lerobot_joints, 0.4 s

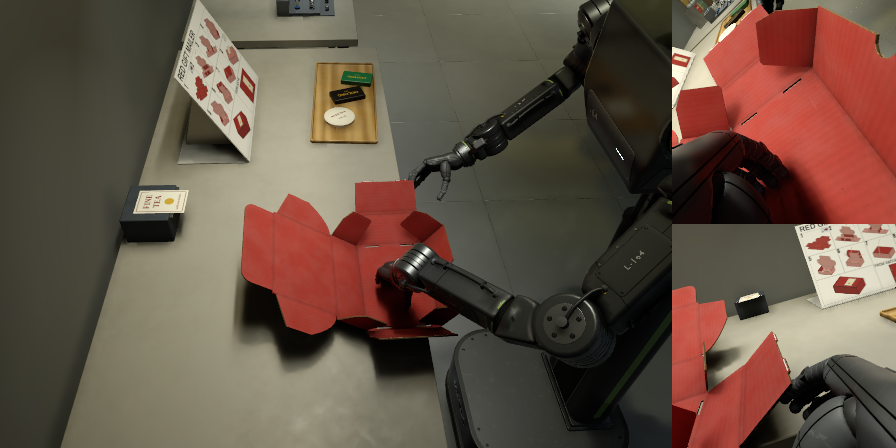R joints -34 42 -13 111 -32 -8 129, 359 -232 59, 40 71 -58, 87 -50 0, 60, tips 13 3 104, 17 75 105, 4 76 105, -10 76 102, -24 77 91. L joints 44 28 -77 81 68 -45 -33, 457 39 18, -1 9 -100, -21 97 9, 61, tips 13 -3 104, 18 -76 105, 3 -76 105, -10 -76 102, -24 -77 91. Torso joints 821. Base. Camera 643 766 991, -5 -69 -72, -100 6 1
{"right_j1.pos": -34.0, "right_j2.pos": 42.0, "right_j3.pos": -12.7, "right_j4.pos": 111.0, "right_j5.pos": -31.8, "right_j6.pos": -8.2, "right_j7.pos": 129.3, "right_grip.pos": 74, "right_thumb_x.pos": 13.0, "right_thumb_y.pos": 3.4, "right_thumb_z.pos": 104.5, "right_index_x.pos": 17.1, "right_index_y.pos": 75.5, "right_index_z.pos": 105.2, "right_middle_x.pos": 3.8, "right_middle_y.pos": 75.6, "right_middle_z.pos": 105.4, "right_ring_x.pos": -10.4, "right_ring_y.pos": 76.1, "right_ring_z.pos": 102.3, "right_little_x.pos": -23.6, "right_little_y.pos": 77.2, "right_little_z.pos": 91.0, "left_j1.pos": 43.6, "left_j2.pos": 28.2, "left_j3.pos": -77.1, "left_j4.pos": 81.1, "left_j5.pos": 68.3, "left_j6.pos": -45.4, "left_j7.pos": -33.2, "left_grip.pos": 75, "left_thumb_x.pos": 12.6, "left_thumb_y.pos": -2.7, "left_thumb_z.pos": 104.3, "left_index_x.pos": 17.6, "left_index_y.pos": -75.8, "left_index_z.pos": 104.9, "left_middle_x.pos": 3.4, "left_middle_y.pos": -76.2, "left_middle_z.pos": 105.2, "left_ring_x.pos": -10.5, "left_ring_y.pos": -76.4, "left_ring_z.pos": 102.1, "left_little_x.pos": -23.6, "left_little_y.pos": -77.1, "left_little_z.pos": 91.0, "t1.pos": 821.0, "forward.pos": 0.0, "left.pos": 0.0, "turn_left.pos": 0.0}

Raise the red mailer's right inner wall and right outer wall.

{"right_j1.pos": -28.1, "right_j2.pos": 47.7, "right_j3.pos": -23.8, "right_j4.pos": 127.3, "right_j5.pos": -26.9, "right_j6.pos": -28.4, "right_j7.pos": 127.0, "right_grip.pos": 74, "right_thumb_x.pos": 13.0, "right_thumb_y.pos": 3.3, "right_thumb_z.pos": 104.5, "right_index_x.pos": 17.5, "right_index_y.pos": 75.7, "right_index_z.pos": 105.2, "right_middle_x.pos": 3.8, "right_middle_y.pos": 75.8, "right_middle_z.pos": 105.4, "right_ring_x.pos": -10.4, "right_ring_y.pos": 76.4, "right_ring_z.pos": 102.2, "right_little_x.pos": -23.5, "right_little_y.pos": 77.2, "right_little_z.pos": 91.0, "left_j1.pos": 43.6, "left_j2.pos": 27.4, "left_j3.pos": -77.8, "left_j4.pos": 79.3, "left_j5.pos": 68.0, "left_j6.pos": -46.4, "left_j7.pos": -33.1, "left_grip.pos": 74, "left_thumb_x.pos": 12.7, "left_thumb_y.pos": -3.3, "left_thumb_z.pos": 104.3, "left_index_x.pos": 17.6, "left_index_y.pos": -75.7, "left_index_z.pos": 104.9, "left_middle_x.pos": 4.0, "left_middle_y.pos": -73.7, "left_middle_z.pos": 108.0, "left_ring_x.pos": -10.4, "left_ring_y.pos": -75.9, "left_ring_z.pos": 102.2, "left_little_x.pos": -23.5, "left_little_y.pos": -77.1, "left_little_z.pos": 91.0, "t1.pos": 820.5, "forward.pos": 0.0, "left.pos": 0.0, "turn_left.pos": 0.0}
